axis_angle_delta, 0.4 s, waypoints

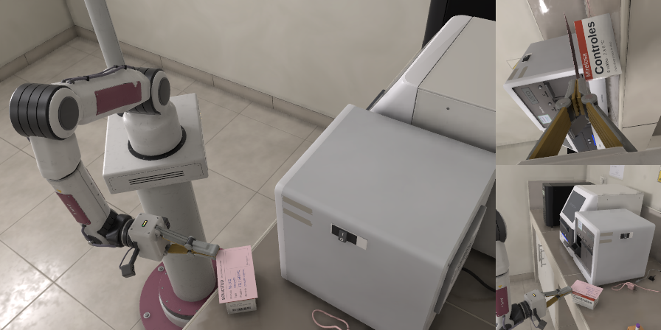R 139 -444 921, 89 -46 1, 1 0 -100, 0. Camera 203 -1074 1777, 4 71 -70, 98 -15 -9

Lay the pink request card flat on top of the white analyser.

position: -0.8 -1.2 15.5; rotation: -0.79 -0.60 0.08 6.7
